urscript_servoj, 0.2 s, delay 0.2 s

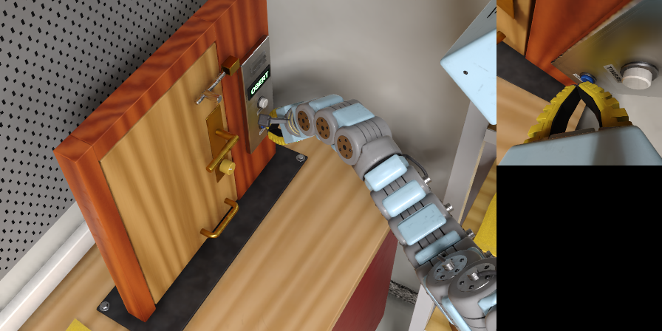R joints 10 14 18 14 38 -20 93, 792 -376 1088, 67 -19 -72, 58 -48 66, 0. Torso joints 485. Camera 217 478 2206, 39 -51 -77, -84 -54 -7
servoj([0.1680, 0.2447, 0.3193, 0.2478, 0.6571, -0.3547, 1.6212])
rq_move(255)
set_torso([0.485])

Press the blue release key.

servoj([0.1727, 0.2284, 0.3259, 0.2667, 0.6647, -0.3600, 1.6594])
